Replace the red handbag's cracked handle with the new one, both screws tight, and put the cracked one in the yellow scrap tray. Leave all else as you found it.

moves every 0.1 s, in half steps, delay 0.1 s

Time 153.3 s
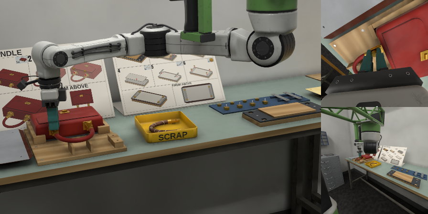C516 R410628637500600500498500600015e492567663

R500500500500590500500
R500500500500610500500e503498501
R500500500500614500500
R502500499500614500500e501496502
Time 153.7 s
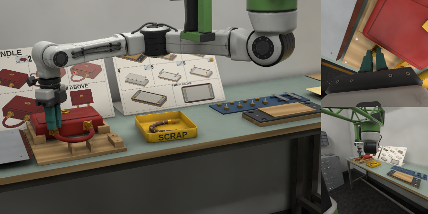C516 R410628637500600500570500571015e492566663

R502500499500614500500
R500500500500614500500
R499500498500614500500e499500498
R499500498500614500500
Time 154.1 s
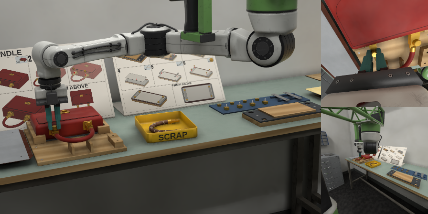C516 R410628637500600500600500505015e492566663

R499500498500614500500e499498498
R499500498500614500500
R500500500500614500500e500496500
R500500500500614500500
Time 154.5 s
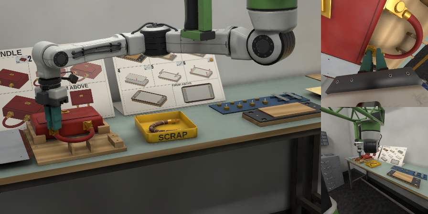C516 R410628637500600500569500428015e493566663

R499500498500614500500
R499500498500614500500e499502498
R499500498500614500500
R500500500500614500500e503498501
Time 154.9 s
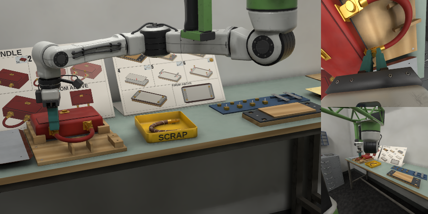C516 R411628637500600500492500400015e492566663

R500500500500614500500
R500500500500614500500e500498500
R500500500500614500500
R500500500500614500500e500500500
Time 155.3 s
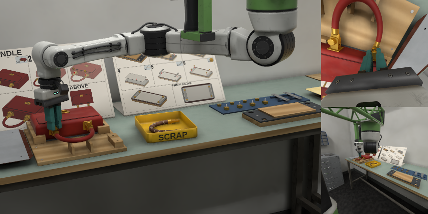C516 R410628637500600500420500440015e492566663

R500500500500614500500
R500500500500614500500e503498501
R500500500500614500500
R500502500500614500500e500496500
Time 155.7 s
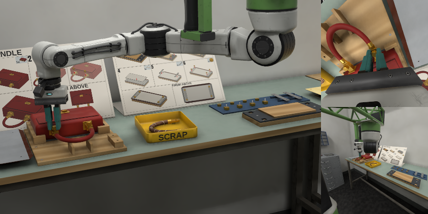C516 R410628637500600500402500521015e492566663

R500502500500606500510
R500500500500566500506
R500500500500524500500
hold
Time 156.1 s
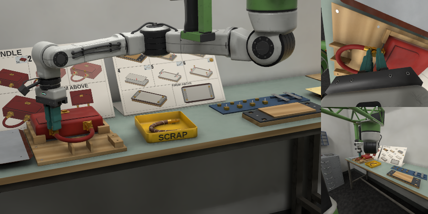C516 R410628637500600500425500566015e492566663

hold
hold
R500500500500492500500
R500496500500454500500
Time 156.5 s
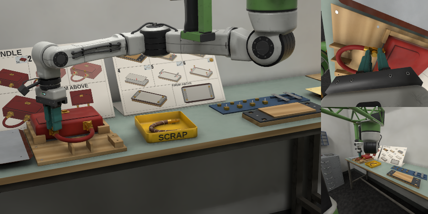C516 R410628637500600500424500564020e492566663

R500492500500410500500e503492501
R500494500500390500500e503490501
R500496500500386500500
R500500500500386500500
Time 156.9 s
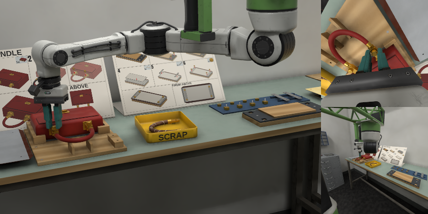C516 R410627637500600500400500496021e492565663

R500498500500386500500e503498501
R502500499500386500500
R500498500500386500500
R500500500500386500500e500498500
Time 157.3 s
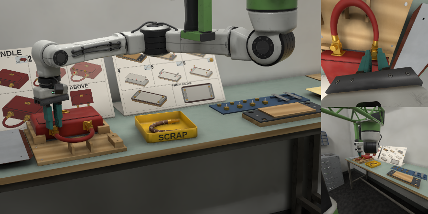C516 R410627637500600500446500416021e492566663

R500498500500388500500
R502498499500388500500
R502502499500386500500e501502502
R500500500500386500500
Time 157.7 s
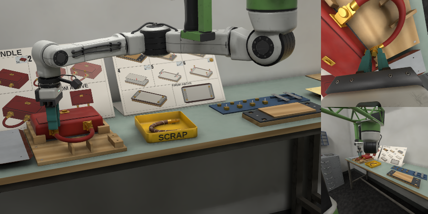C516 R411627637500600500517500401021e493566664

R500498500500386500500e503496501
R500498500500386500500
R500498500500386500500
R500500500500386500500e503500501
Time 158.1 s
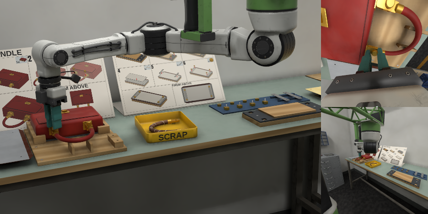C516 R410627637500600500585500447021e492566663

R500500500500386500500
R500498500500386500500e500494500
R500500500500386500500
R500498500501386502500
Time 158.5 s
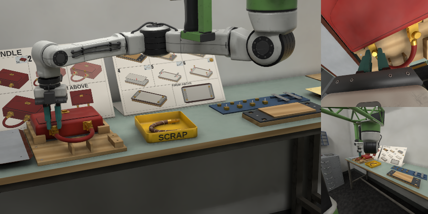C516 R410627637500600500592500539021e492566663

R500500500500388500500e503498501
R502500499500388500500
R500498500500386500500
R500504500500386500500e503502501
